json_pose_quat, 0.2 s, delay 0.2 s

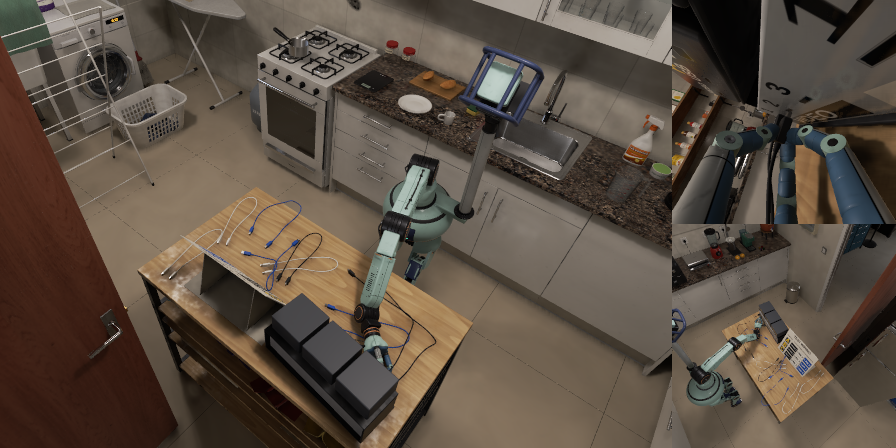R 762 368 54, 66 75 -2, -11 7 -99, 5, tips 0 -14 147, 6 6 144, -4 7 143. Base. Camera 1502 632 1574, -57 -40 -72, -62 78 6
{"arm": {"position": [0.762, 0.368, 0.054], "rotation": [0.671, -0.650, 0.295, -0.201], "gripper": 0.005, "thumb": [0.000, -0.014, 0.147], "index": [0.006, 0.006, 0.144], "middle": [-0.004, 0.007, 0.143]}, "base": [0.000, 0.000, 0.000]}

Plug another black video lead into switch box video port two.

{"arm": {"position": [0.763, 0.367, 0.054], "rotation": [0.670, -0.649, 0.298, -0.202], "gripper": 0.016, "thumb": [0.000, 0.010, 0.132], "index": [-0.017, -0.010, 0.124], "middle": [0.016, -0.010, 0.125]}}
